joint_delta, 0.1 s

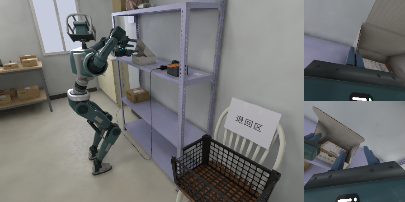R joints 149 35 -108 133 -121 80 59, 443 -102 1223, 97 0 -23, 16 -72 67, 56. L joints 113 26 -108 120 -164 89 109, 551 59 1128, 100 0 -2, 1 -100 4, 2. Torso joints 333. Base. Camera -317 -1678 1406, 47 79 -40, 85 -52 -3

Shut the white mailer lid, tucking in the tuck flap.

R519495511452559469366500 L499500500501496501503498 B500500500
